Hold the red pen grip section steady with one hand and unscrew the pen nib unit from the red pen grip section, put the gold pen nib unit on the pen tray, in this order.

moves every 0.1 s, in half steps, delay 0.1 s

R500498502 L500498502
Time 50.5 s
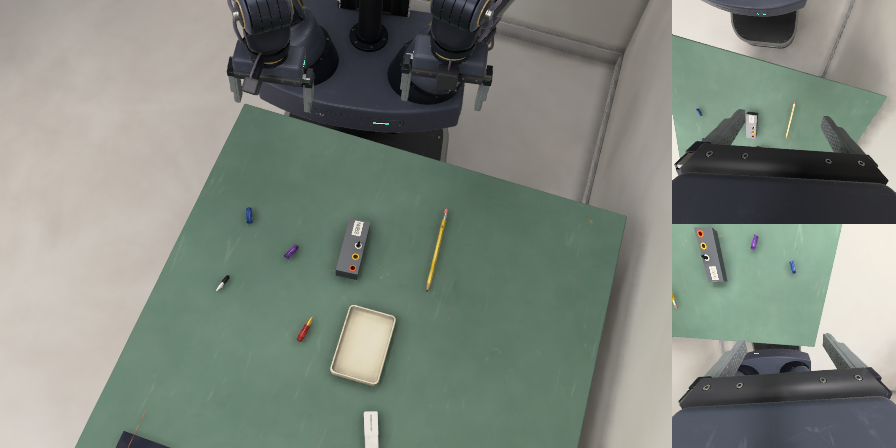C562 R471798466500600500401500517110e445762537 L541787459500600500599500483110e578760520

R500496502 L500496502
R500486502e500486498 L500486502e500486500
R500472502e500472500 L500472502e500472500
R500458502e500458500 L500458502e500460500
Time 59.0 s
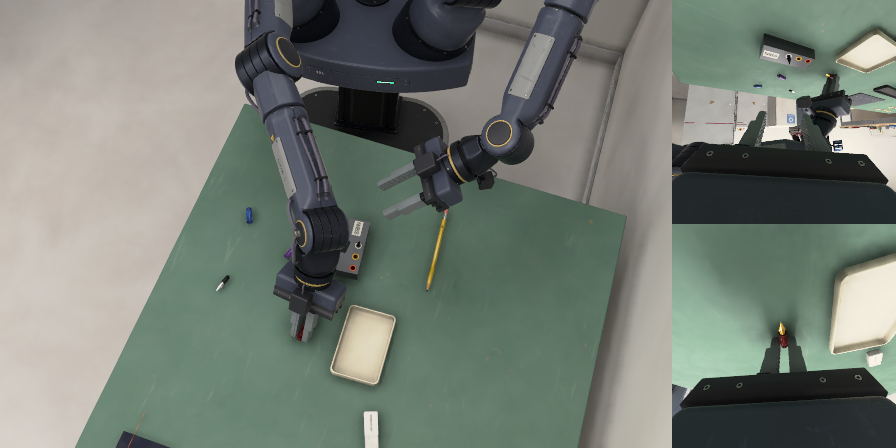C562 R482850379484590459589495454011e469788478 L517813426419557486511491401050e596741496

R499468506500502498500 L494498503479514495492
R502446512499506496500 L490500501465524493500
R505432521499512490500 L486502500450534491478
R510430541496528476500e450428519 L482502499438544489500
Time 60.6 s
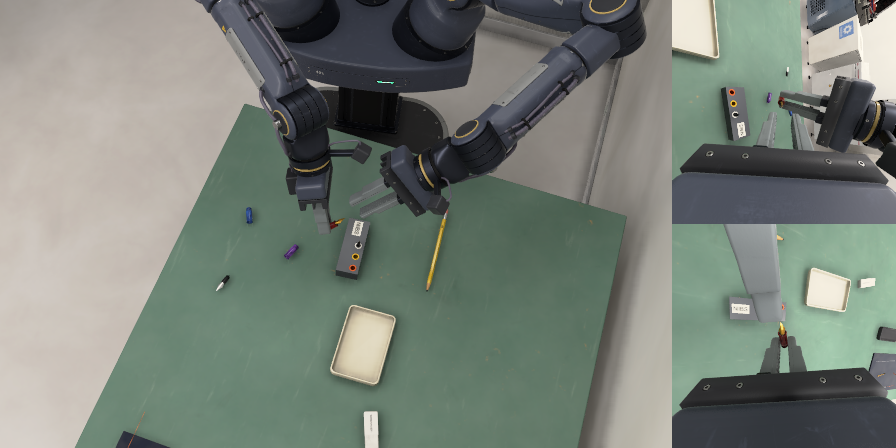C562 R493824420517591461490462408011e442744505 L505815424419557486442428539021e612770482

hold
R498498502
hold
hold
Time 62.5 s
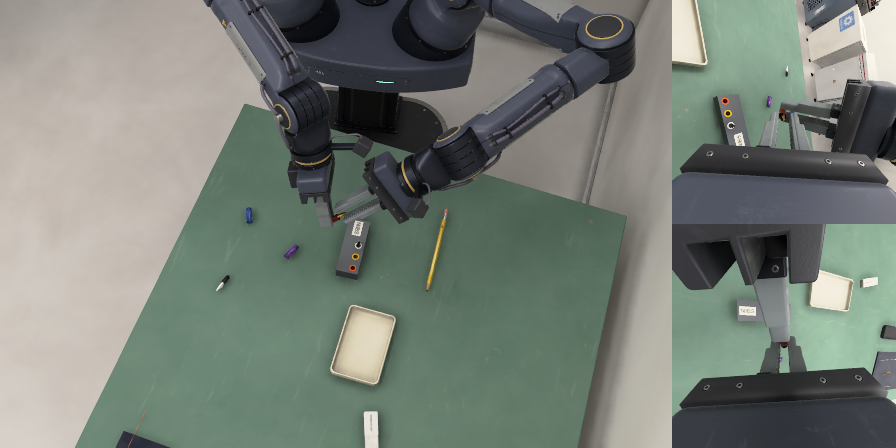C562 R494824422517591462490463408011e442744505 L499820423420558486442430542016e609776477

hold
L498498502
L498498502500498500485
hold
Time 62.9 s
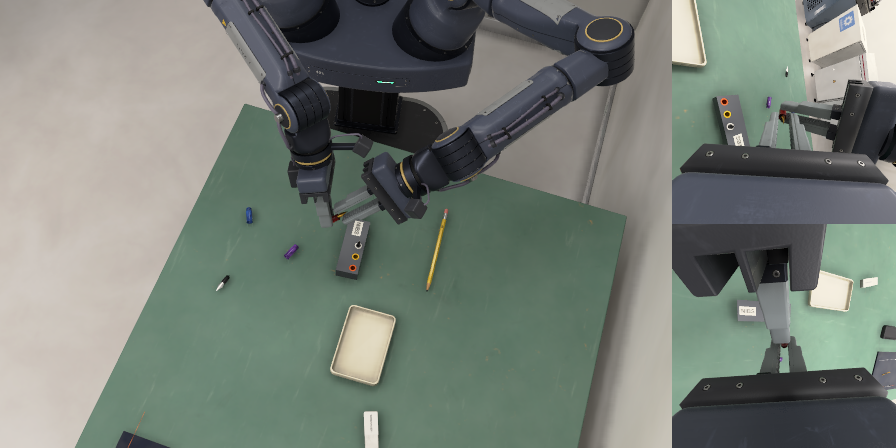C562 R494824422517591462490463408011e442744505 L499820423420558485442430542016e609776477

hold
hold
hold
hold
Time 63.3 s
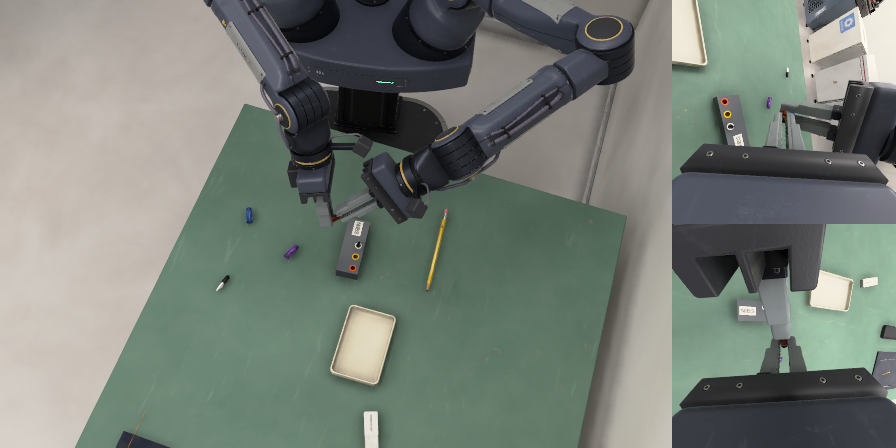C562 R494824422517591462490463408011e442744505 L499820423420558485442430541005e609776477

hold
L499498504512492502500e503516495
L499498504529480506500
L498498502556460512500
L498498502579444517500
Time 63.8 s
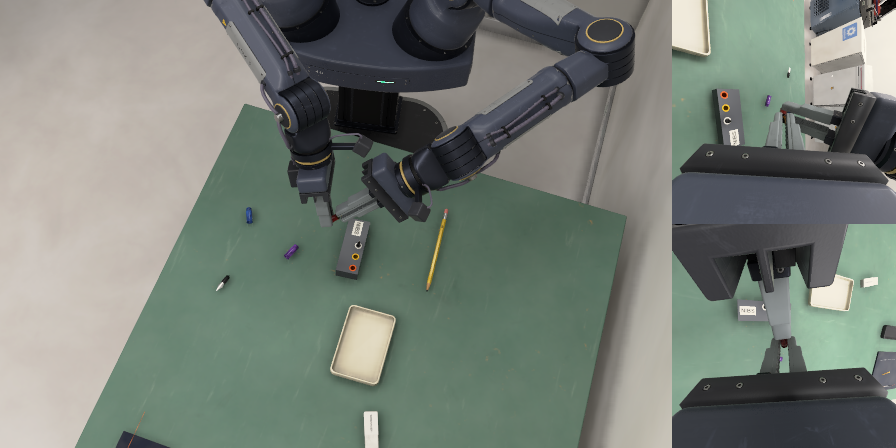C562 R494824422517591462490463408011e442744505 L499820423420558485440422518005e609776477

L498498502592432519500
L498498502591432517500
L499498504593432517500
L498498502594432518500
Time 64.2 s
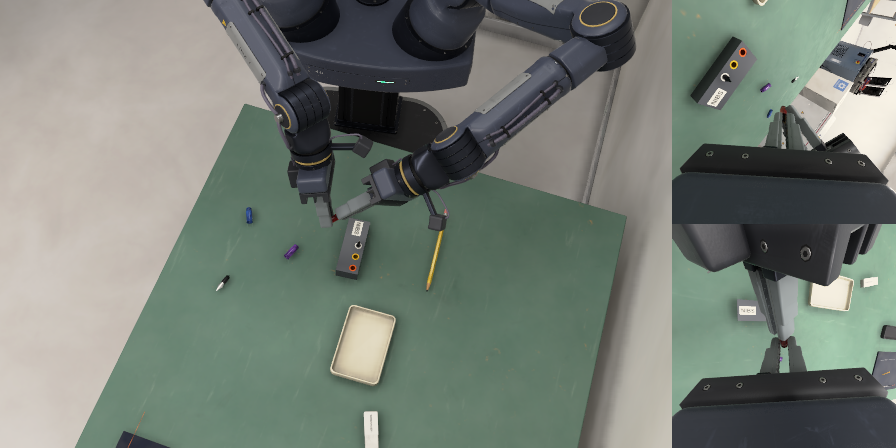C562 R494824422517591462490463408011e442744505 L499820423420558485460430441005e605767479

L500498502594432518500
L500498502594432518500
L498498502594432518500
L499500504596432518500
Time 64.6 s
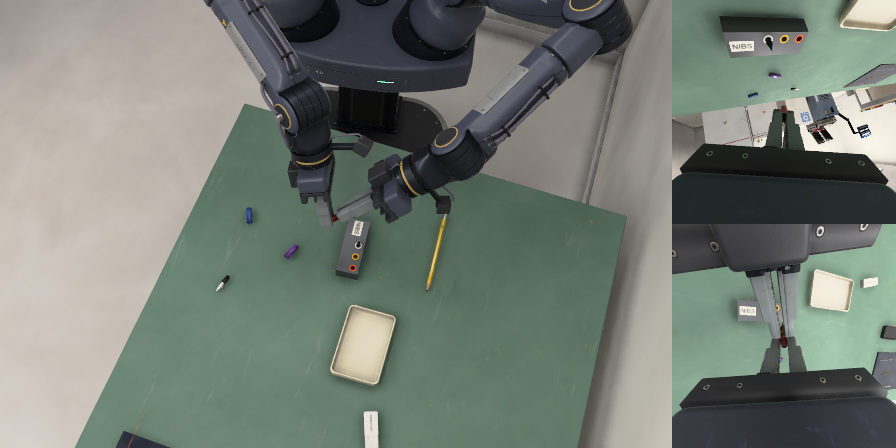C562 R494824422517591462490463408011e442744505 L499820423420558484507484402005e601759481

L499500504594432518500
L499498504594432518500
L499498504594434518500
L499498504594434518500
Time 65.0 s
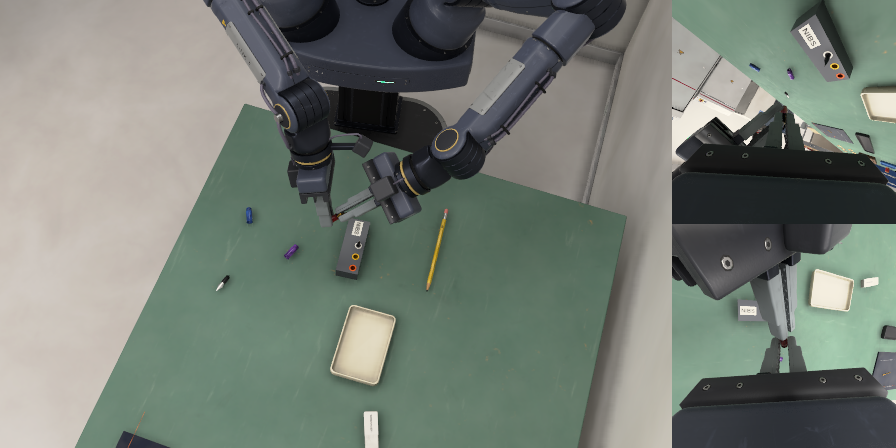C562 R494824422517591462490463408011e442744505 L499820423420558484549548427005e595753484

L499500504596434518500
L497498507596434518500
L497498507594434518500
L497498507594432518500
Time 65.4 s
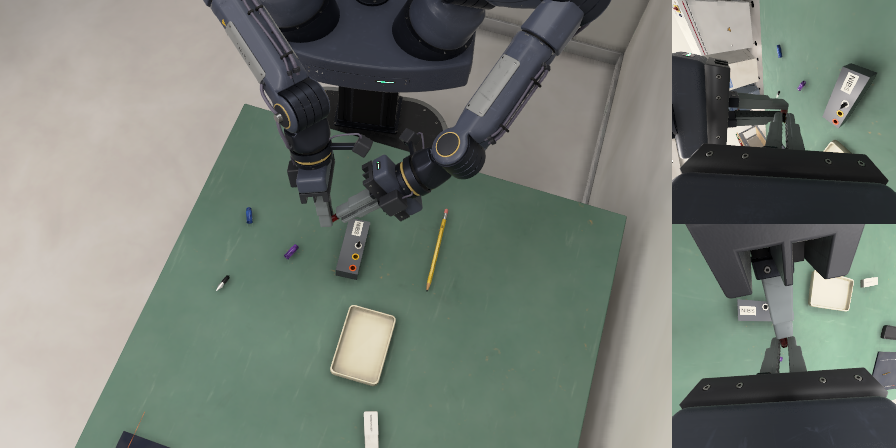C562 R494824422517591462490463408011e442744505 L499820423420558484559581501005e589747485

L497498507596432518500
L497498505594434518500
L497498505594434518500
L497498505596432518500
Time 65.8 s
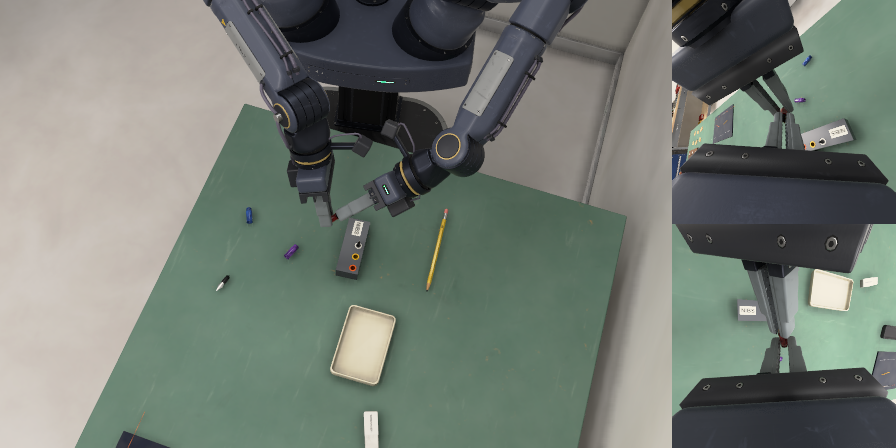C562 R494824422517591462490463408011e442744505 L499820423420558484530561574005e583743487

L497498505596432518500
L497498505592432519500
L499498504592432519500
L499498504596432520500
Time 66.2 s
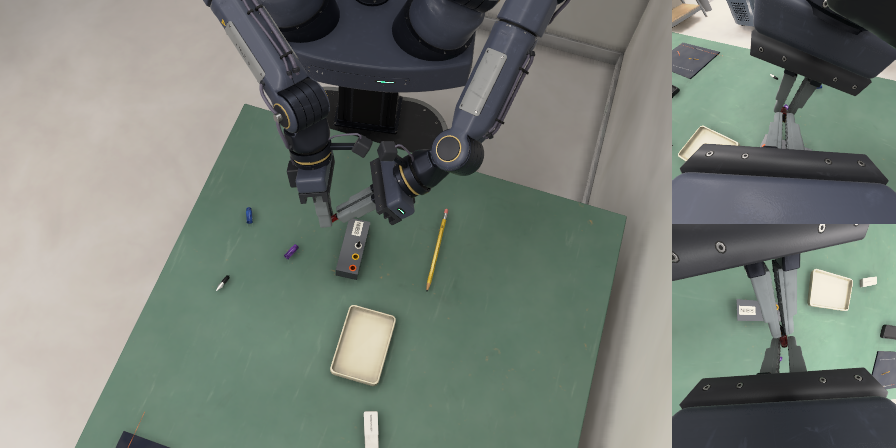C562 R494824422517591462489463408011e442744505 L499820423421559484480500598005e577740489

L499498504594434518500
L496498503594432518500
L496498503592432519500
L499498504589436517511
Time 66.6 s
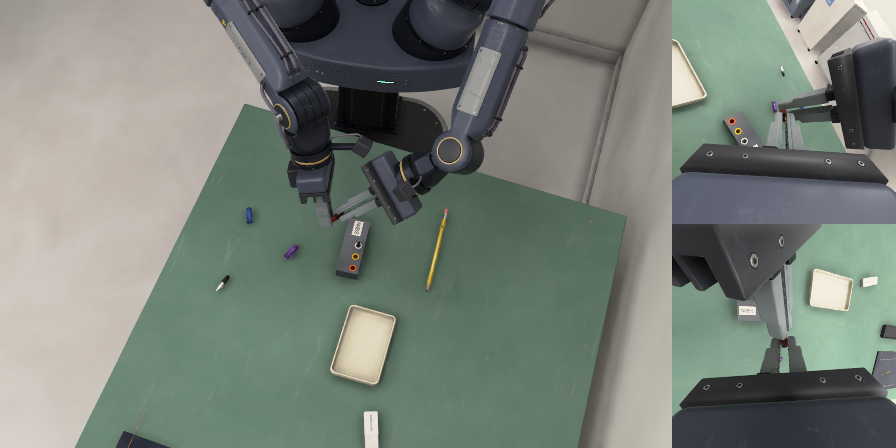C562 R494824422517591462489463408011e442744505 L499820423420558485445440558005e572738490

L499498504571450514500
L498498502546468509500
L498500502523484505500
hold
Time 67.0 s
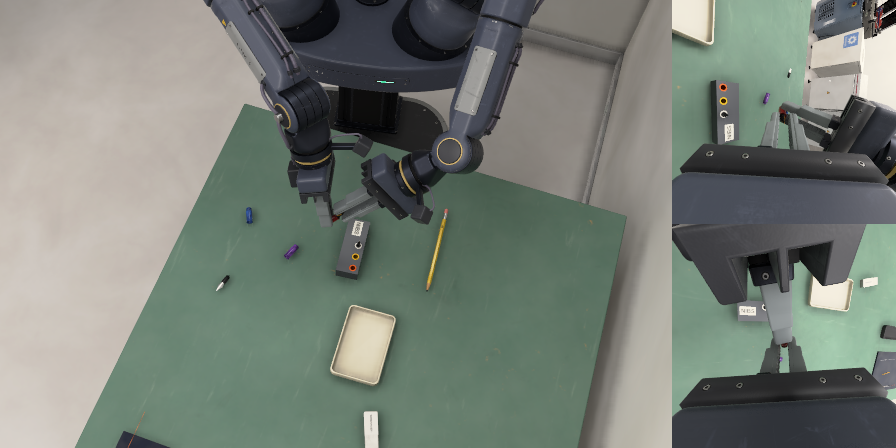C562 R494824422517591462490463408011e442744505 L498819423420558485440422516016e569738490

hold
hold
hold
L500498502
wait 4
L502498502
hold
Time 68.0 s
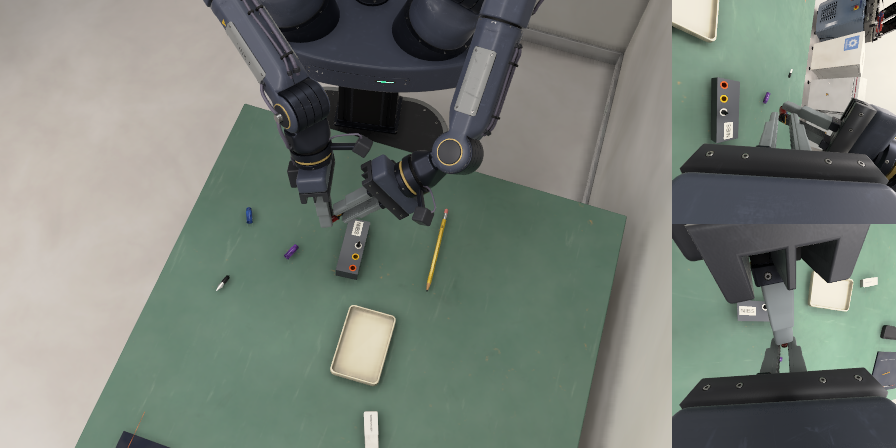C562 R494824422517591462490463408011e442744505 L499820423420558485440422516016e569738490

hold
hold
L500500502475518496500
L500500502448536491500
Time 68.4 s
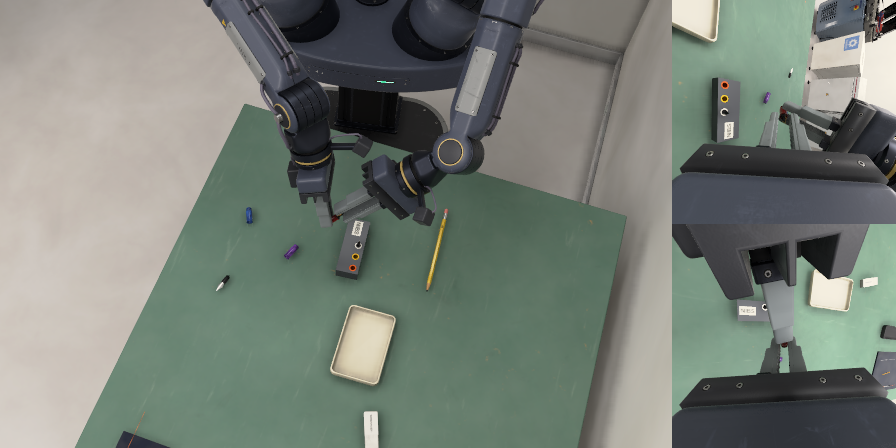C562 R494824422517591462490463408011e442744505 L499820423420558485440423523016e569738490

L500498502427552487500
L501498504417562484500
L500498502406568482500
L500498502406568482500
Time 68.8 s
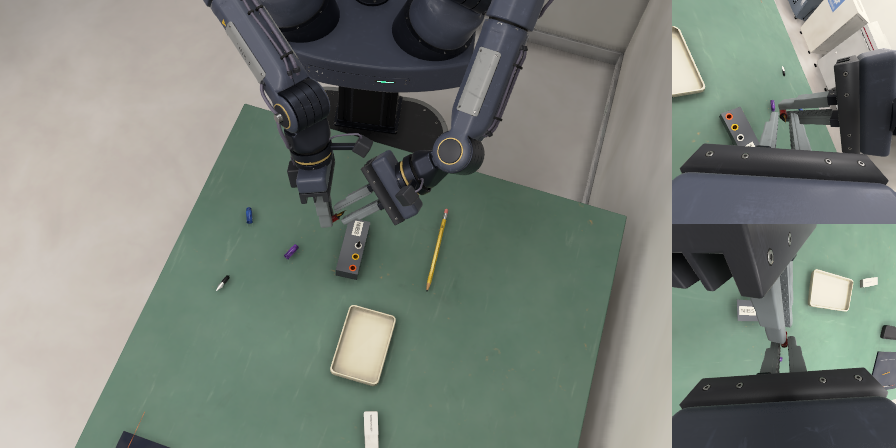C562 R494824422517591462490463408011e442744505 L499820423420558485455459579016e574739489

L500498502406568482500
L500498502409566483500
L500498502407568483500
L500498502408568481500
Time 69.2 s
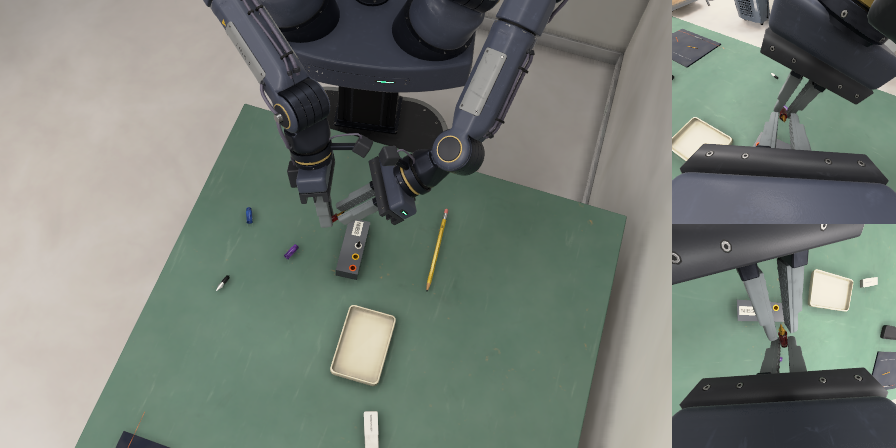C562 R494824422517591462490463408011e442744505 L499820423420558485499524597016e579741488

L500498502406568482500
L498498502409568483500
L498500502409568483500
L500498502406568482500
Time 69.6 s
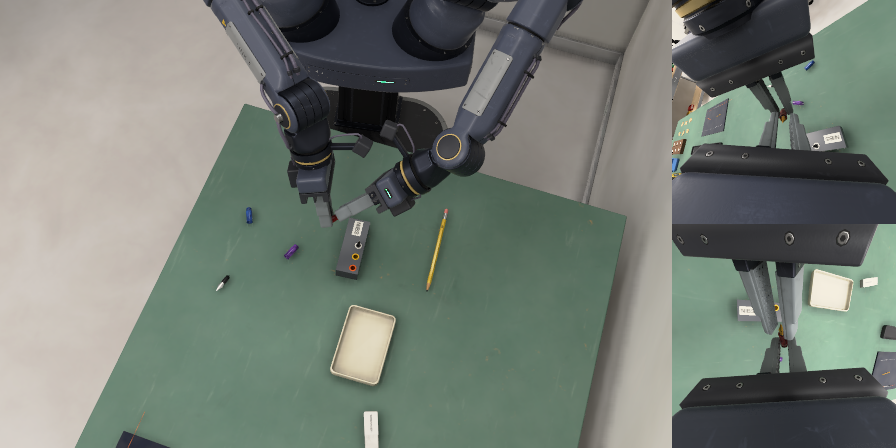C562 R494824422517591462490463408011e442744505 L499820423420558485544573552016e584744487

L500498502408566481500
L500498502406568482500
L500498502409566483500
L500498502409568483500
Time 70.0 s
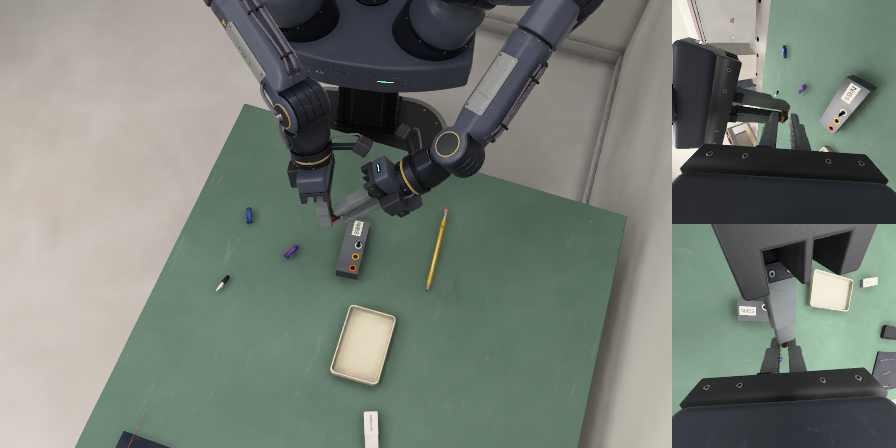C562 R494824422517591462490463408011e442744505 L499820423420558485560576475016e590748485

L498498502408568481500e532532487
L498498502406568482500
L500500502407566483500
L500500502407566483500
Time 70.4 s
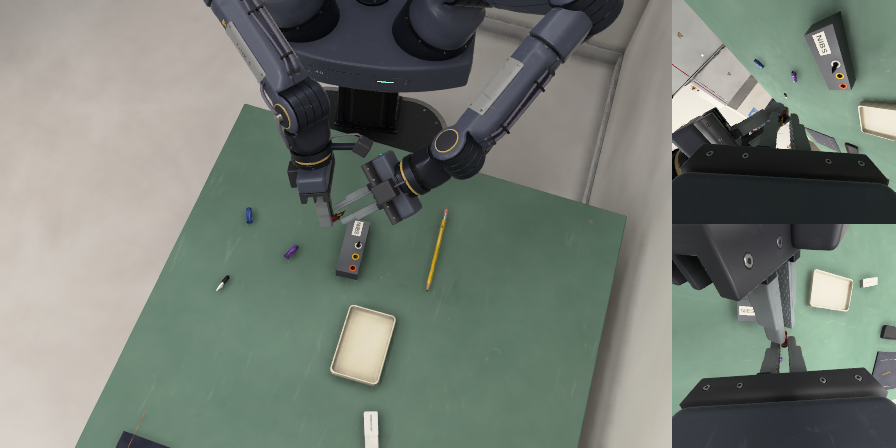C562 R494824422517591462490463408011e442744505 L499820423420558485538530413016e597754483

L500498502408566481500
L498498502408568481500
L500498502408568481500
L500498502409566483500
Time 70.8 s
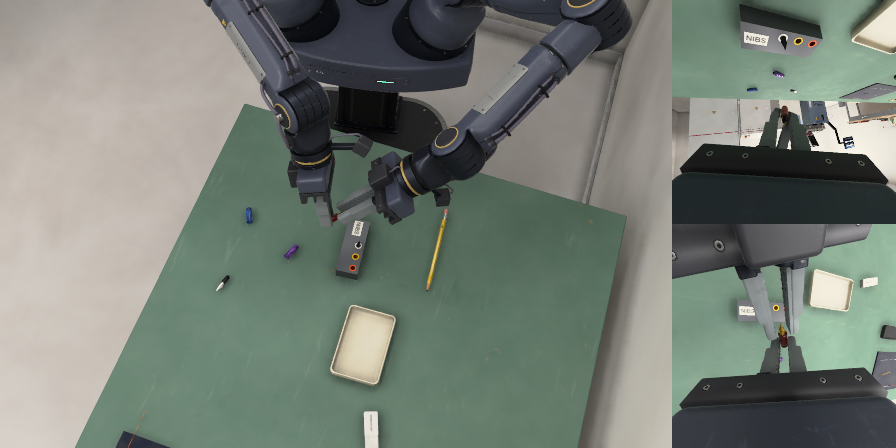C562 R494824422517591462490463408011e442744505 L499820423420558485493466406016e602761481

L499498504407568483500
L499500504406568482500
L500498502408566481500
L498498502406566482500
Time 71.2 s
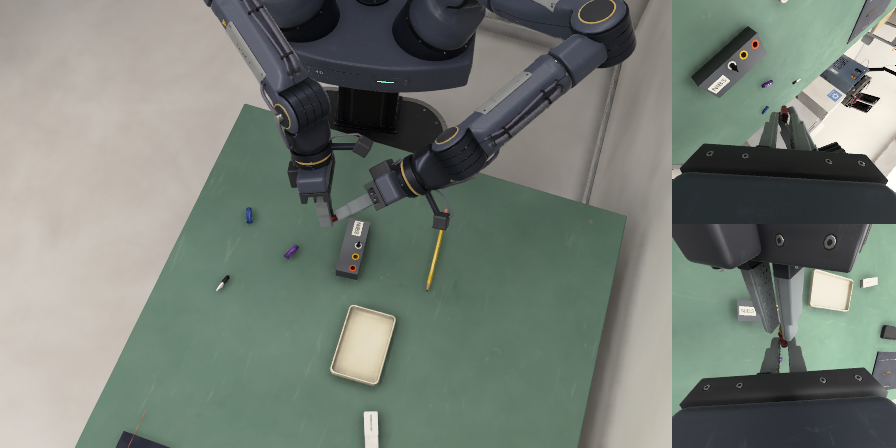C562 R494824422517591462490463408011e442744505 L499820423420558485451423459016e607769479

L500500502409566483500
L498500502413564483484
L500498500431550486500
L498498502454534491500
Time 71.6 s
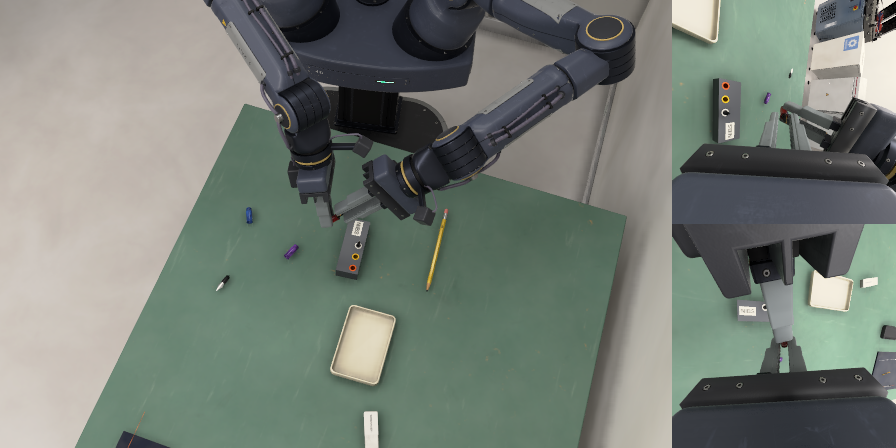C562 R494824422517591462490463408011e442744505 L499820423420559485440426531016e609778477

L500498502477516497500
hold
hold
hold
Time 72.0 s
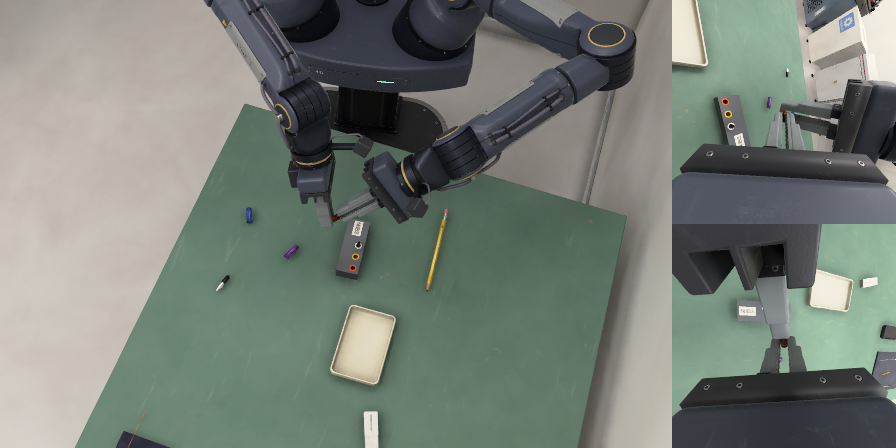C562 R494824422517591462490463408011e442744505 L499820423420558485442430542005e610779477

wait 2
L498498502525482504500
L498498502552462510500
L498498502575446515500
L501498504585438516500
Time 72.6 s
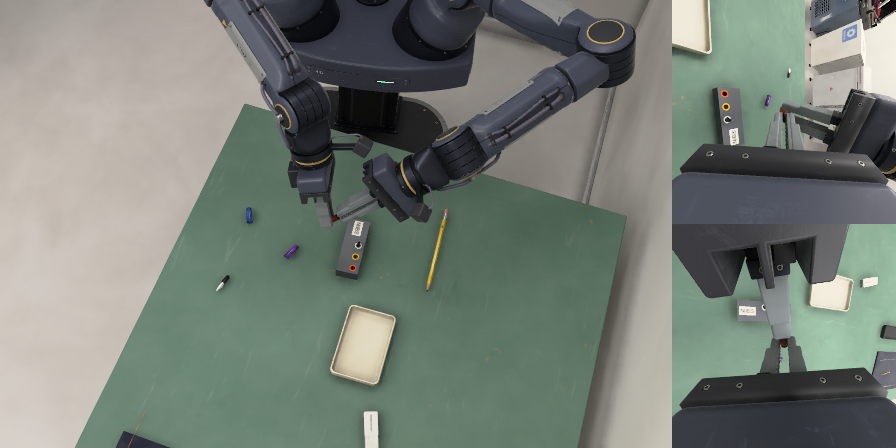C562 R494824422517591462490463408011e442744505 L499820423420558485440421515005e609775478

L501498504593432517500
L498498502594432518500
L498498502594432518500
L498498502594432518500
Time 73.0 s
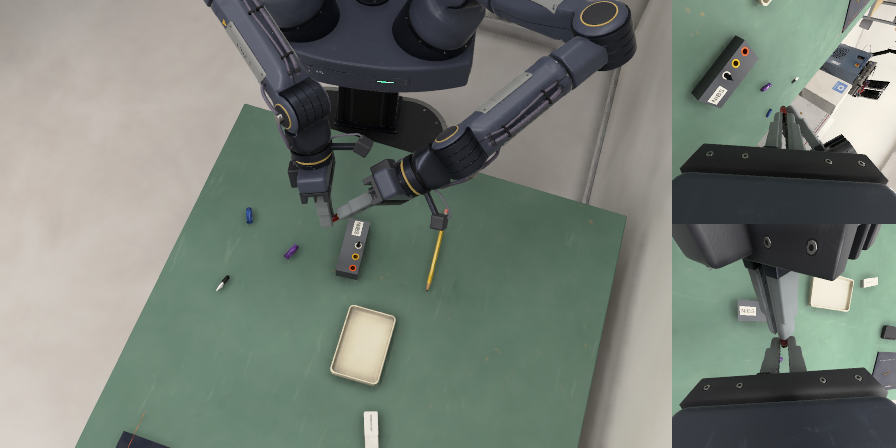C562 R494824422517591462490463408011e442744505 L499820423420558485462431438005e605766480

L499498504594434518500
L499500504594434518500
L499500504596432518500
L501498504593432517500
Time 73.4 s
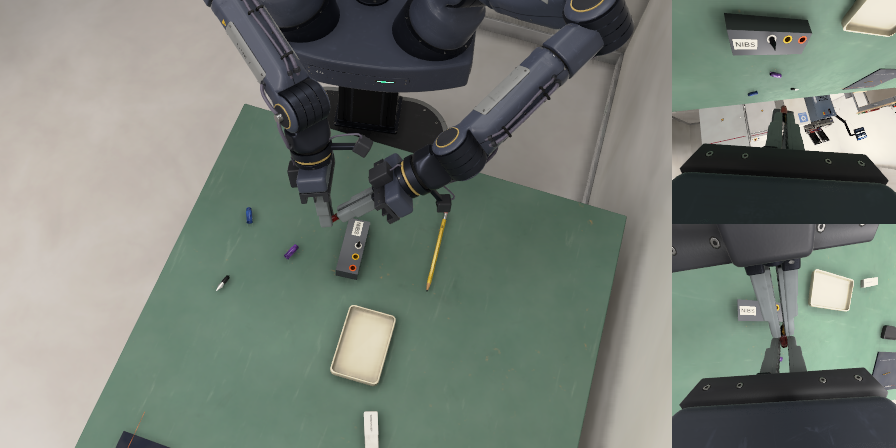C562 R494824422517591462490463408011e442744505 L499820423420557485509486401005e601759482

L499498504596432518500
L499498504596432518500
L499500504594434518500
L499498504594434518500
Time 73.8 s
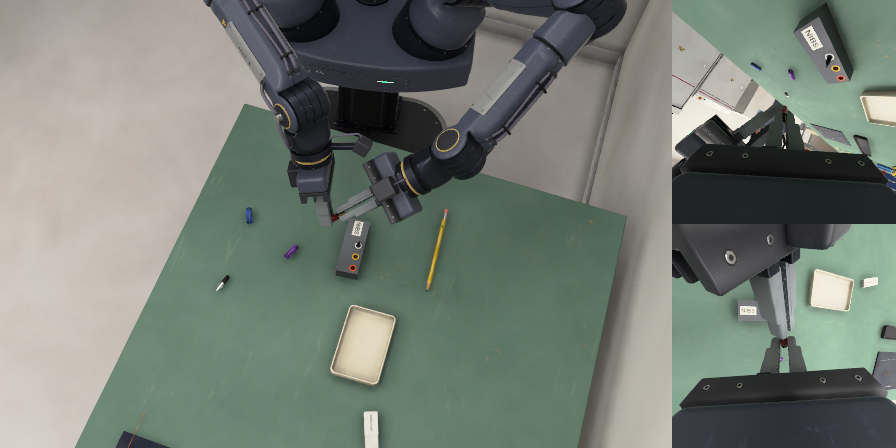C562 R494824422517591462490463408011e442744505 L499820423420558484550551430005e595752484

L499498504594434518500
L499498504596432518500
L499498504594432518500
L499498504594432518500
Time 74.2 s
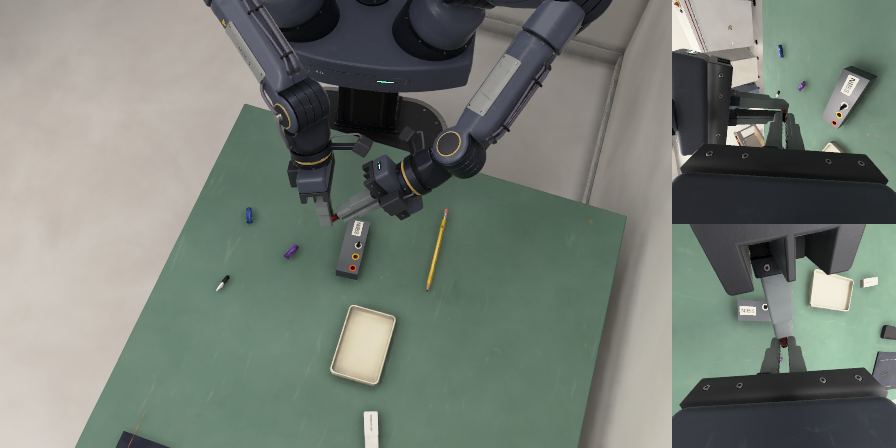C562 R494824422517591462490463408011e442744505 L499820423420558484558581505005e589747486

L499500504594434518500
L499498504596434518500
L499498504594432518500
L499498504596430518500
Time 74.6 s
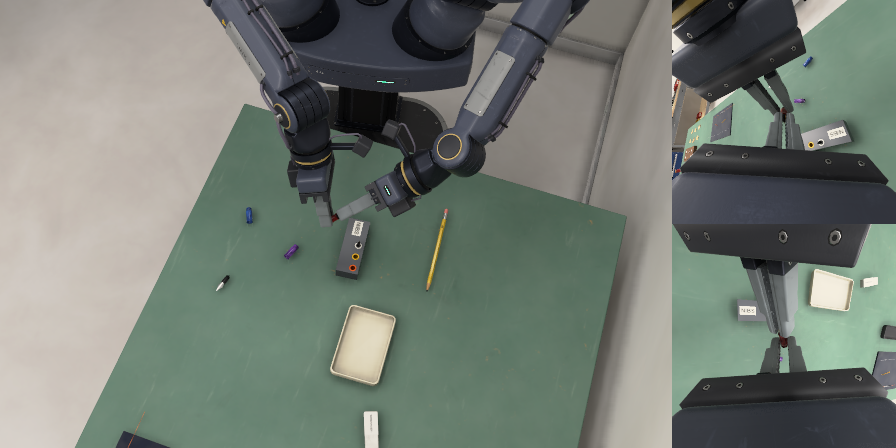C562 R494824422517591462490463408011e442744505 L499820423420558485528558576005e582743487

L499498504594432518500
L499498504594434518500
L499498504594432518500
L499498504594432518500
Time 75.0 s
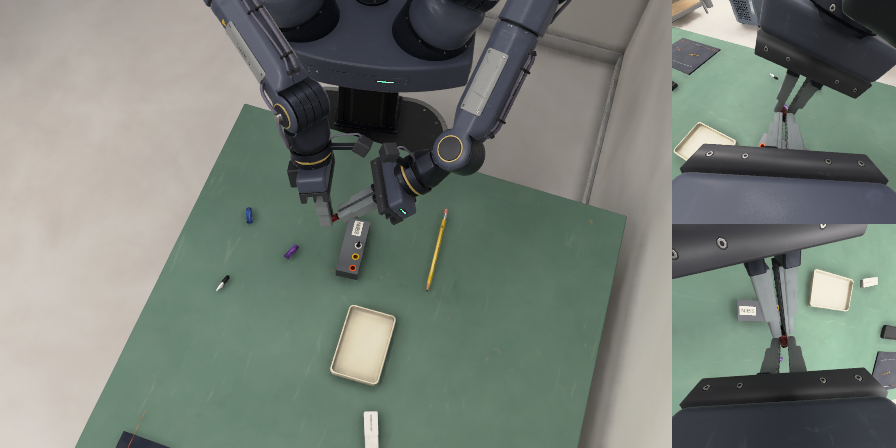C562 R494824422517591462490463408011e442744505 L499820423420558485479497598005e577740489

L499498504594432518500
L498500502589436517511
L498500502571450514500
L498500502546468509500
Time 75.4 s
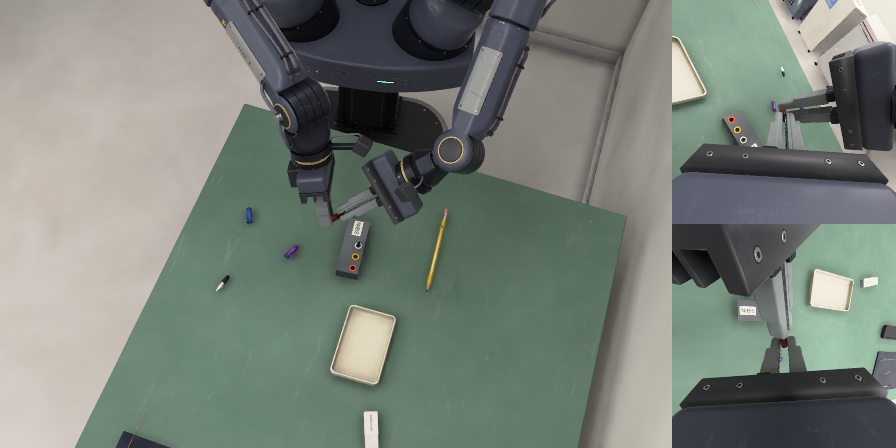C562 R494824422517591462490463408011e442744505 L499820423420558485445440558005e572738490

L500498502523484505500
L500498502
hold
hold
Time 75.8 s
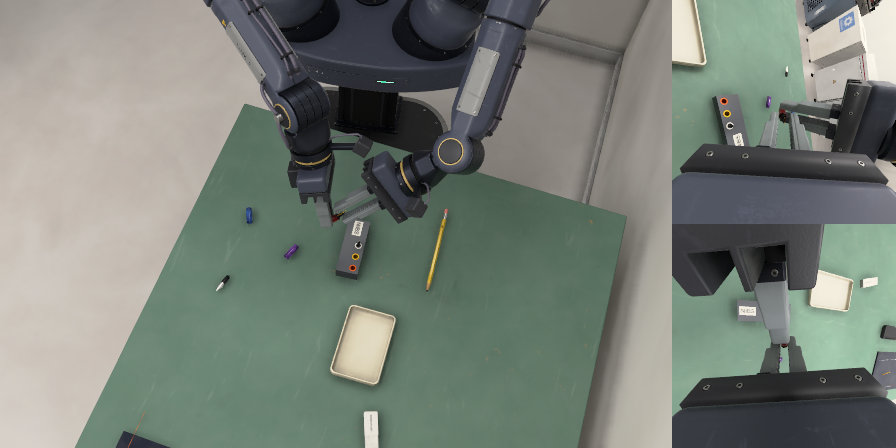C562 R494824422517591462490463408011e442744505 L499819423420558485442430542016e571738490

hold
hold
L500500502475518494500
L500500502448538490500
L500498502425554487500
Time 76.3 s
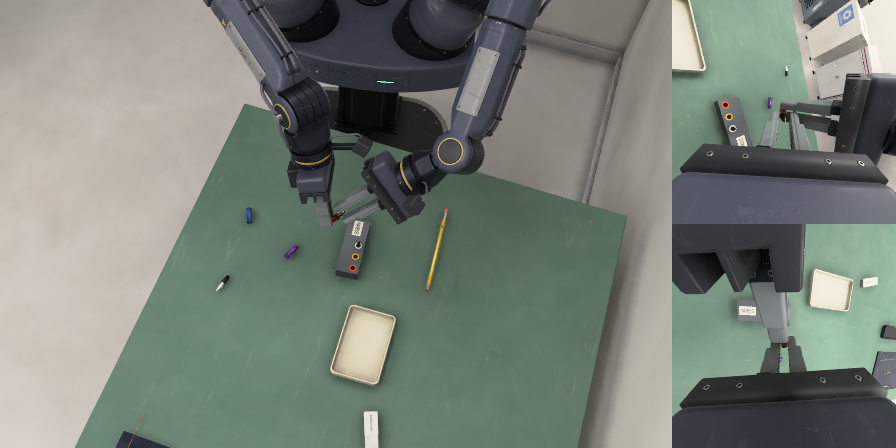C562 R494824422517591462490463408011e442744505 L499820423420558485446441560016e572739489

L500498502413564485500
L500498502404568482500
L500498502406568482500
L500498502406568482500
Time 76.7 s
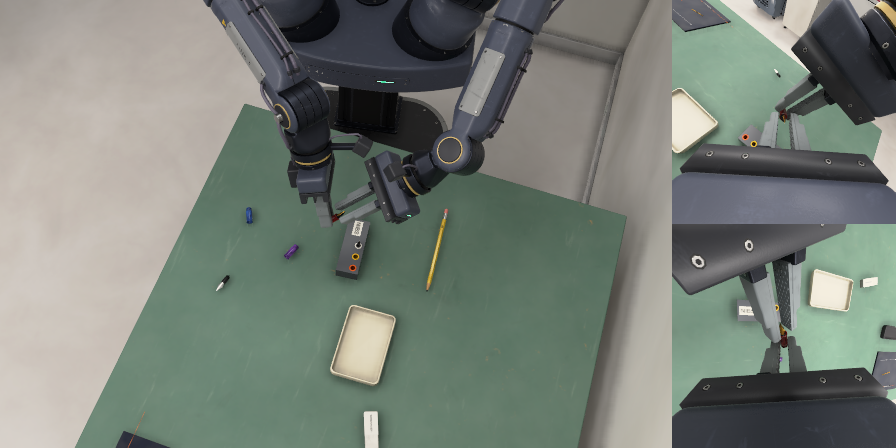C562 R494824422517591462490463408011e442744505 L499820423420558485480498598016e577740488

L500498502404570482500
L500498502406568482500
L500498502404570482500
L498498502404570482500
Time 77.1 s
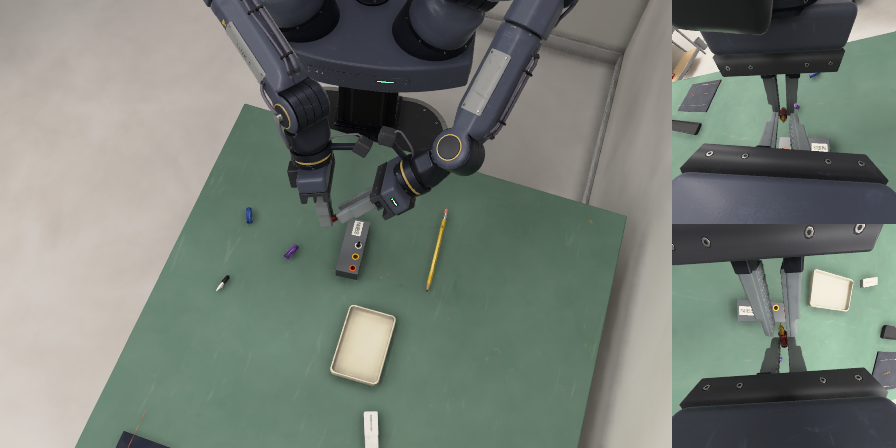C562 R494824422517591462490463408011e442744505 L499820423420558485529559576016e583743487

L500498502404570482500
L500498502404570482500e535526489
L500498502404570482500
L500498502404570482500
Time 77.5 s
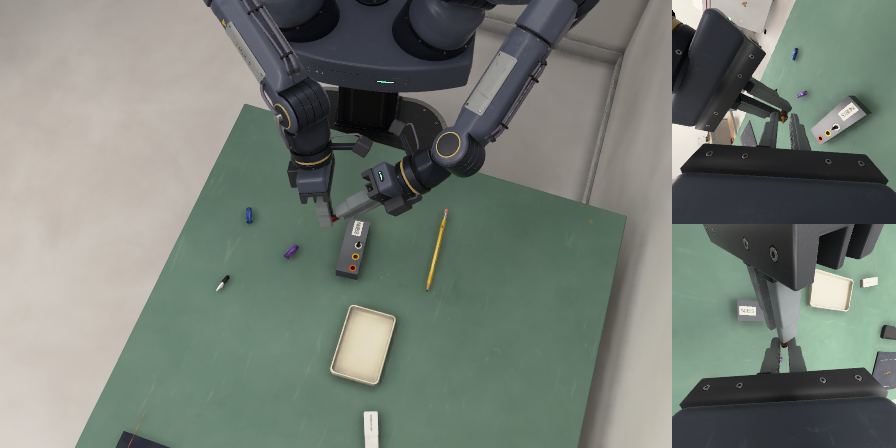C562 R494824422517591462490463408011e442744505 L499820423420558485559581502016e590747485

L498498502406568482500
L500498502406568482500
L500498502406568482500
L500500502406568482500
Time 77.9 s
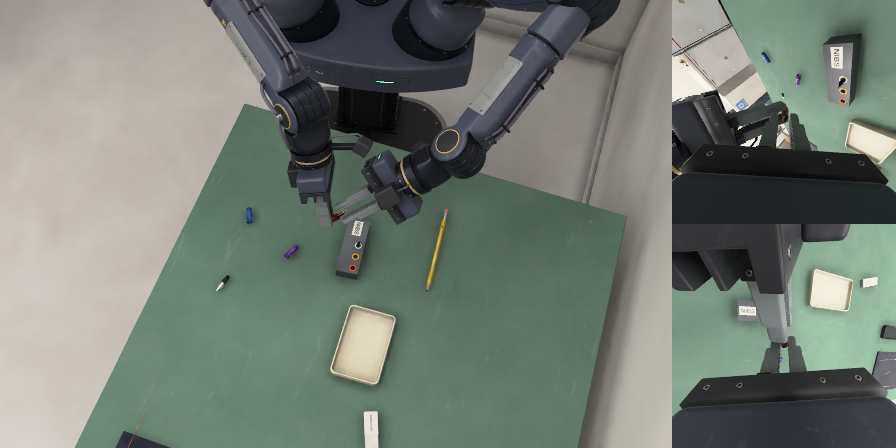C562 R494824422517591462490463408011e442744505 L499819423420558485549549428016e596752484

L498500502404570482500
L498498502406568482500
L500498502406568482500
L501498504404568482500
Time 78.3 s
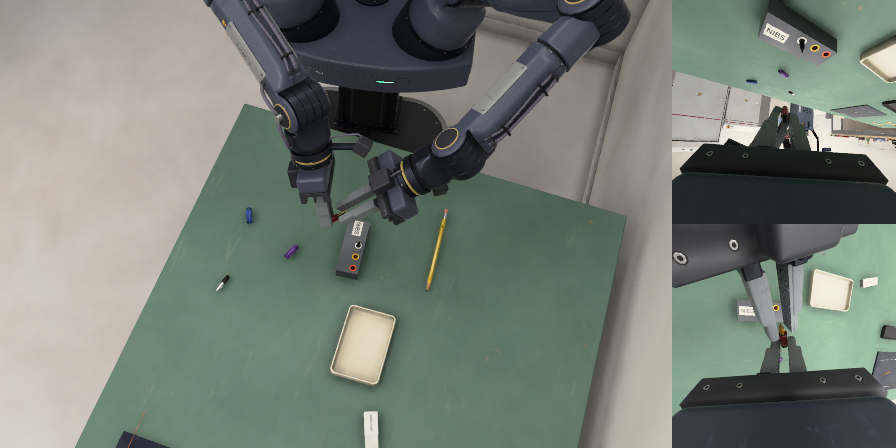C562 R494824422517591462490463408011e442744505 L499820423420558485507484402016e601759482

L500498502407568483500
L498498502406568482500
L498500502406568482500
L499498504406568482500
